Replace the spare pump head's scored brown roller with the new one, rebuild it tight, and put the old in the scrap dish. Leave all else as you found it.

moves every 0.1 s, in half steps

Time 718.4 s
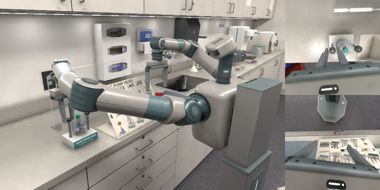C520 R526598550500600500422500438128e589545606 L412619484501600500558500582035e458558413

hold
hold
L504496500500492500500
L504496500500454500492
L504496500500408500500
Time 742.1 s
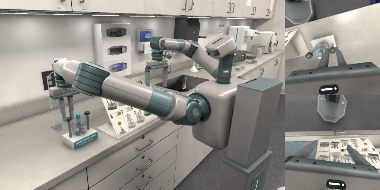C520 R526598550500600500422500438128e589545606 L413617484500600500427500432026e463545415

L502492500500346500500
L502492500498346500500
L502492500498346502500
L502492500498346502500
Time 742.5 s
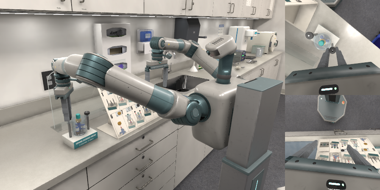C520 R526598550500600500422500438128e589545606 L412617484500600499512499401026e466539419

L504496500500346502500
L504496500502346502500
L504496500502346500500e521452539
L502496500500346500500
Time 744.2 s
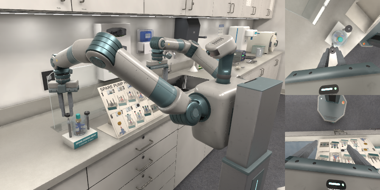C520 R526598550500600500422500438128e589545606 L412610484500600500600500509026e473524427

L488434486500536500500
L484468482500570500500
L477502479500598500500
L471526475500614500500
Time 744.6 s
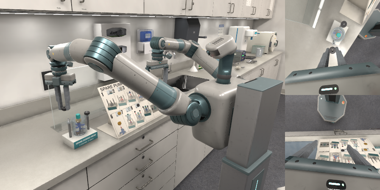C520 R526598550500600500422500438128e589545606 L410603482500600500598500480026e471528423

L467540471500620500500
L465548471500622500500
L463552471500624502500
L463554471500624502500
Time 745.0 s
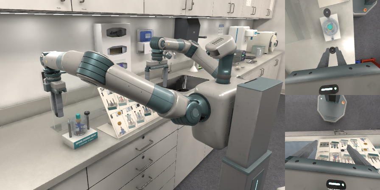C520 R526598550500600500422500438128e589545606 L404610478501600500565500424026e466539419

L463554469500624502500
L463554469500624502500
L463554469500624500500
L465554471500624500500
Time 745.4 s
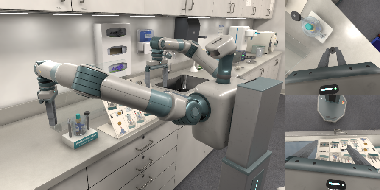C520 R526598550500600500422500438128e589545606 L397619473501600500504500400026e461549416

L469554473500624500500
L473558475500618502500
L477572479500592502500
L482588482500560502500
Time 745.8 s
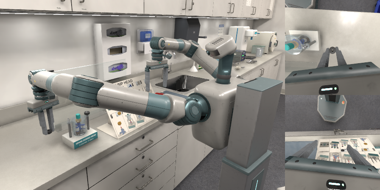C520 R526598550500600500422500438128e589545606 L392628469501600500444500417026e458557415

L488602488
L494606494
L500594496
L504576498
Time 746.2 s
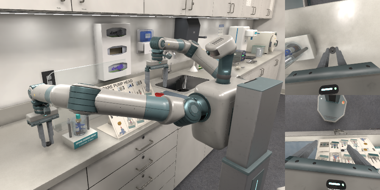C520 R526598550500600500422500438128e589545606 L390643468501600500434500425026e456564415

L504546498
hold
hold
hold
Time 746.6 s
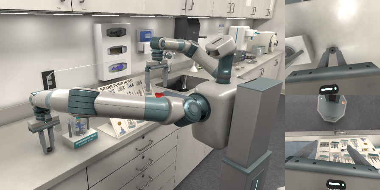C520 R526598550500600500422500438128e589545606 L390651468500600500434500425026e455566415

L504498500500502500500
hold
hold
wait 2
L504500498
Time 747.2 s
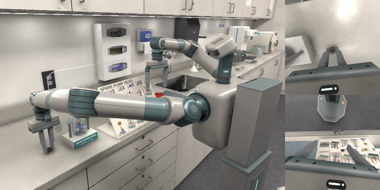C520 R526598550500600500422500438128e589545606 L390651468500600500433500426026e455566415

L504504498
L504508498
L504510500
L504510500
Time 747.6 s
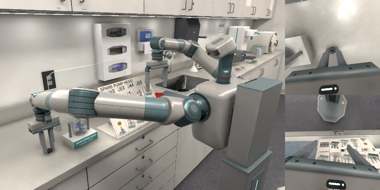C520 R526598550500600500422500438128e589545606 L390652468500600500433500426026e455566415

L504496500
hold
hold
hold
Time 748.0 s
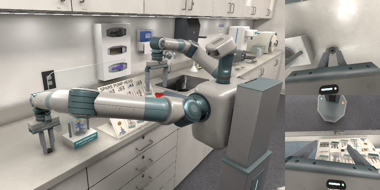C520 R526598550500600500422500438128e589545606 L390652468500600500433500426026e455566415

hold
hold
L502496500500500500513
hold
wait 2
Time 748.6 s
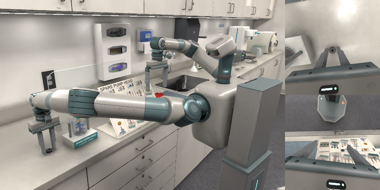C520 R526598550500600500422500438128e589545606 L390652468501600500433500426039e455566415

L504494498
L504470498
L504442498
L504410500
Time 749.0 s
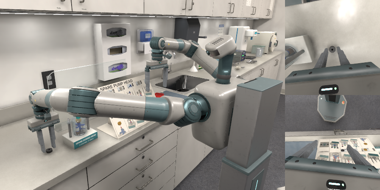C520 R526598550500600500422500438128e589545606 L390648467500600500433500426039e455565415

L504392500
L504382500
L506380502500500500497
L512386508500510500500
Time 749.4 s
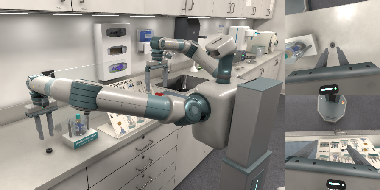C520 R526598550500600500422500438128e589545606 L390630468500600500433500426036e457559415

L520398515500524500500
L531418525500554500500
L537438531498584500500
L545456537498608500500
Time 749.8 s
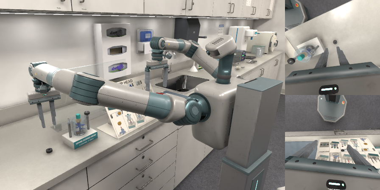C520 R526598550500600500422500438128e589545606 L394618472500600500414500449036e459554416

L549466541500620500500
L553472543500626500500
L553472547500626500500
L555474547500626500500
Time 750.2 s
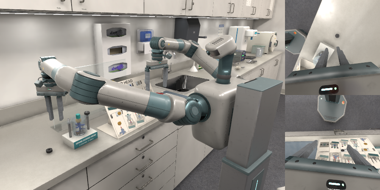C520 R526598550500600500422500438128e589545606 L401614477500600500400500505036e460553416

L555474549500626500500
L555474549500626498500
L555474549500626498500
L555476547500626498500
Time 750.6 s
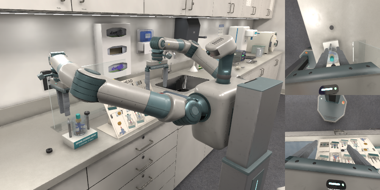C520 R526598550500600500422500438128e589545606 L410610486500600499432500573036e460551417

L557476546502626500500
L555474547502626500500
L555474549502626500500
L555474549500626498500
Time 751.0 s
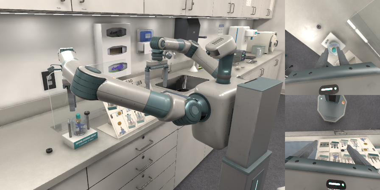C520 R526598550500600500422500438128e589545606 L417607492500600500485500599036e459550419

L555476549500626498500
L553480545500626498500
L551486543502624500500
L547502537502612500500e489508520
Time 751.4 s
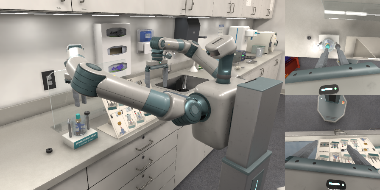C520 R526598550500600500422500438128e589545606 L426604501500600500558500581036e459548423

L541520533502594500500e486516518
L531538523500562498500
L520548515500534498500
L512538508
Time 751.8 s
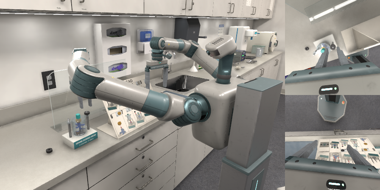C520 R526598550500600500422500438128e589545606 L430609505500600499582500557036e457551425

L506522504
hold
L504500500
hold
hold
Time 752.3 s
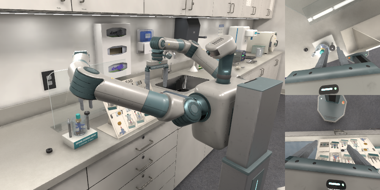C520 R526598550500600500422500438128e589545606 L430611505501600500583500556036e457552425

L502512500500492502500
L502526500500486502500
L502536500500486502500
L502536498
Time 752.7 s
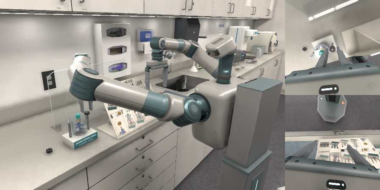C520 R526598550500600500422500438128e589545606 L430615505500600500579500561036e457553424

L502528498
L504518500502498500486
L504508500
hold
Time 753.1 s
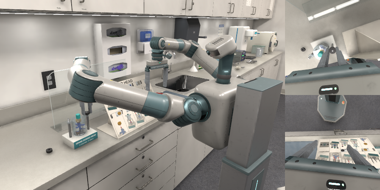C520 R526598550500600500422500438128e589545606 L430618505500600500578500562027e456554424

hold
hold
L502502500500500500492
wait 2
L502502500500454500500
L502502500500408500500
L502502500500368500500e504486506
